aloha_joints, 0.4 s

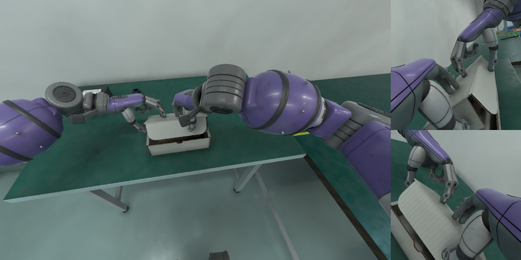R joints 92 39 -67 127 39 -81 55, 489 -28 129, 12 6 -99, 90 41 13, 54, tips 15 13 124, 23 82 125, 7 83 124, -10 41 63. L joints 83 49 -58 94 118 -51 -37, 516 75 112, -14 -50 -85, -47 79 -39, 59, tips 15 -10 124, 24 -85 125, 6 -82 125, -10 -41 61. Torso joints 383. Base. Camera 176 -12 458, 63 -10 -77, -16 -99 0
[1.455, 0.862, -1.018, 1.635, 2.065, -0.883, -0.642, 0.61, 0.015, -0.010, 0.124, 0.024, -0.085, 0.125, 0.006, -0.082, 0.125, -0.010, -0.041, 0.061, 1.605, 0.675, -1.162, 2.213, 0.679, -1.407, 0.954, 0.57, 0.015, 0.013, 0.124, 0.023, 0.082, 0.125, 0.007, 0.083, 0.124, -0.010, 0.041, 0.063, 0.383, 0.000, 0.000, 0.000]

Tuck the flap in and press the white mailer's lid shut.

[1.458, 0.860, -1.017, 1.632, 2.064, -0.885, -0.639, 0.63, 0.015, -0.009, 0.124, 0.024, -0.084, 0.125, 0.006, -0.084, 0.125, -0.010, -0.040, 0.066, 1.476, 0.753, -1.195, 2.306, 0.387, -1.263, 1.027, 0.34, 0.015, 0.020, 0.124, 0.024, 0.075, 0.125, 0.007, 0.078, 0.125, -0.010, 0.041, 0.063, 0.383, 0.000, 0.000, 0.000]
